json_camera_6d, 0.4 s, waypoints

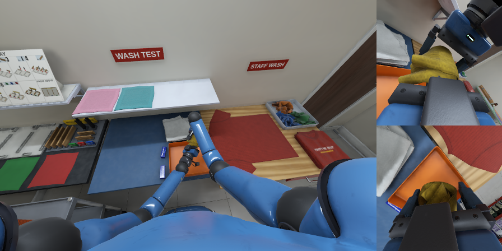R 78 92 898, 19 60 77, 89 22 -39, 94. L 58 101 867, 42 -69 59, 74 -11 -66, 7. Base. Head -6 52. Camera 1761, 0 -62 -79
{"right": {"position": [0.078, 0.092, 0.898], "rotation": [0.403, -0.769, 0.497, 0.895, 0.216, -0.392], "gripper": 0.094}, "left": {"position": [0.058, 0.101, 0.867], "rotation": [-0.522, -0.717, -0.462, 0.740, -0.112, -0.663], "gripper": 0.007}, "base": [0.000, 0.000, 0.000], "head": [-0.106, 0.906]}

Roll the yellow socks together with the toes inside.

{"right": {"position": [0.077, 0.091, 0.898], "rotation": [0.402, -0.769, 0.496, 0.895, 0.216, -0.391], "gripper": 0.080}, "left": {"position": [0.058, 0.101, 0.868], "rotation": [-0.521, -0.717, -0.463, 0.741, -0.111, -0.662], "gripper": 0.000}, "base": [0.000, 0.000, 0.000], "head": [-0.105, 0.908]}
